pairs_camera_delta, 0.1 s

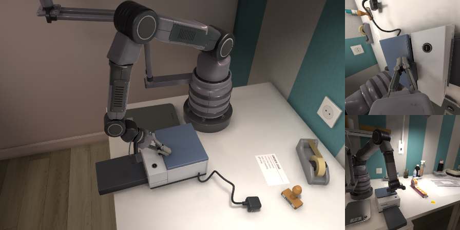R -22 116 853, 71 46 53, -66 69 29, 0. Camera 1525, 0 -72 -69

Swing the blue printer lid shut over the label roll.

position x=+1 y=-16 z=-15 rotation rx=+0.0 ry=-0.3 rz=+0.4 grip=+40
